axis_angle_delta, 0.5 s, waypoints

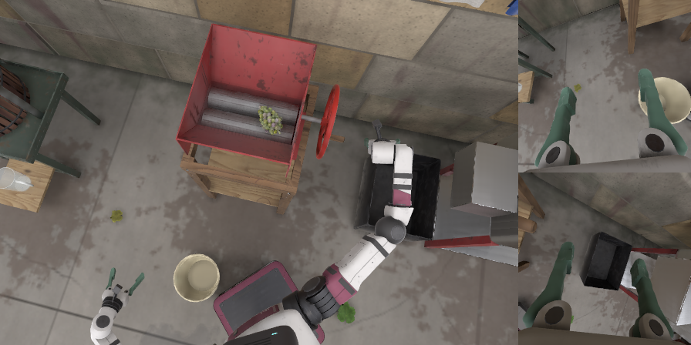R 377 -714 750, 21 -51 -83, -61 -73 30, 92. L 483 359 546, 60 -49 -63, -66 -75 -4, 100. Camera 268 -126 1916, 21 -12 -97, -53 -85 -1

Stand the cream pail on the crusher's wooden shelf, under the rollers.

right position: 0.0 0.0 -11.7
left position: 0.0 0.0 -11.7; rotation: 0.23 0.78 -0.58 0.2
